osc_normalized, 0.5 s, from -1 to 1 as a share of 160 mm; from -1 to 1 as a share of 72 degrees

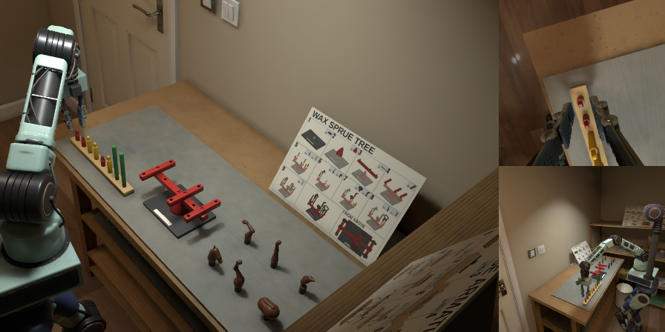R 296 567 99, 1 0 -100, 99 16 1, 30. Base. Camera -68 -945 1164, 45 63 -63, 85 -53 8

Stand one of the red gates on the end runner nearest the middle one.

[-0.016, -0.013, -0.244, 0.000, 0.000, 0.002, 0.57, 0.000, 0.000, 0.000]
